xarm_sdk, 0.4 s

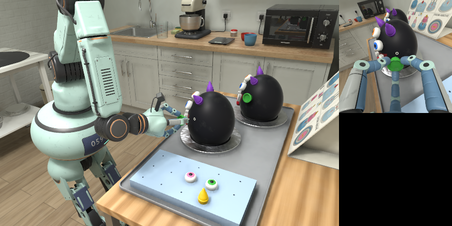R 424 71 136, 29 91 -28, 66 -40 -63, 28, tips 0 -21 145, 18 10 146, -21 12 146. Base. Camera 826 -562 561, -51 72 -47, 83 56 -4
arm.set_servo_cartesian([424.2, 70.8, 135.8, -114.1, -46.2, 0.3])
arm.set_gripper_position(168)
arm.move_thumb(0.0, -20.9, 145.0)
arm.move_index(18.3, 10.4, 145.6)
arm.move_middle(-20.9, 11.9, 145.5)
base.move(0.0, 0.0, 0.0)

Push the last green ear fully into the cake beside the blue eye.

arm.set_servo_cartesian([429.2, 76.0, 134.7, -114.2, -46.2, 0.4])
arm.set_gripper_position(81)
arm.move_thumb(0.0, 4.6, 131.2)
arm.move_index(-14.7, -7.6, 121.6)
arm.move_middle(12.8, -6.3, 121.6)
